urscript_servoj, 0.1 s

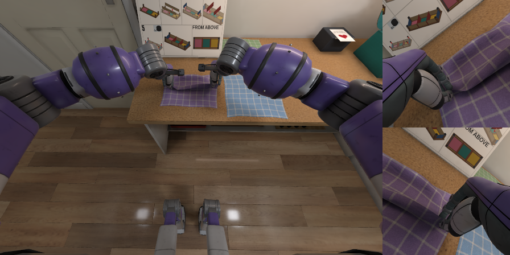R joints 95 34 -75 96 35 -73 64, 605 -97 36, 1 0 -100, 100 -1 1, 0, tips 15 41 123, 21 55 125, 4 56 125, -13 51 122. L joints 97 35 -81 95 36 -69 66, 605 95 21, 1 0 -100, -100 1 -1, 0, tips 16 -44 121, 21 -58 124, 4 -60 124, -12 -58 122. Torso joints 365. Base. Head 0 62. Camera 170 0 444, 47 0 -88, 0 -100 0
servoj([1.6501, 0.5952, -1.3068, 1.6800, 0.6141, -1.2814, 1.1184]) # right
rq_move(255) # right
set_thumb([0.015, 0.041, 0.123]) # right
set_index([0.021, 0.055, 0.125]) # right
set_middle([0.004, 0.056, 0.125]) # right
set_ring([-0.013, 0.051, 0.122]) # right
servoj([1.6973, 0.6029, -1.4163, 1.6612, 0.6308, -1.2032, 1.1586]) # left
rq_move(254) # left
set_thumb([0.016, -0.044, 0.121]) # left
set_index([0.021, -0.058, 0.124]) # left
set_middle([0.004, -0.060, 0.124]) # left
set_ring([-0.012, -0.058, 0.122]) # left
set_torso([0.365])
set_base([0.000, 0.000, 0.0000])
set_head([0.0003, 1.0831])

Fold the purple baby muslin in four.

servoj([1.6821, 0.6013, -1.2841, 1.7017, 0.6495, -1.3230, 1.1016]) # right
rq_move(254) # right
set_thumb([0.016, 0.051, 0.120]) # right
set_index([0.021, 0.048, 0.123]) # right
set_middle([0.004, 0.053, 0.124]) # right
servoj([1.7431, 0.6150, -1.4041, 1.6904, 0.6781, -1.2426, 1.1456]) # left
rq_move(255) # left
set_thumb([0.016, -0.048, 0.120]) # left
set_index([0.021, -0.055, 0.123]) # left
set_middle([0.005, -0.058, 0.124]) # left
set_ring([-0.012, -0.057, 0.122]) # left
